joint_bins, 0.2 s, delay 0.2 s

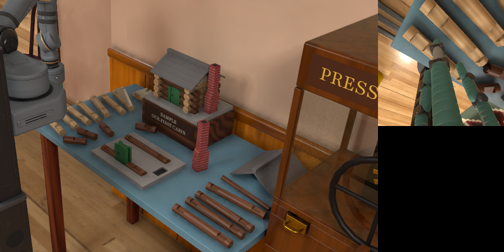R joints -90 66 52 131 -19 -4 -34, 308 273 60, 0 2 -100, 98 -20 -1, 57. Torso joints 862. Base. Camera -585 -1221 997, 65 57 -50, 69 -73 7

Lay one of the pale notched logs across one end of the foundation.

128 128 130 128 140 127 117 114 130 128 128 128
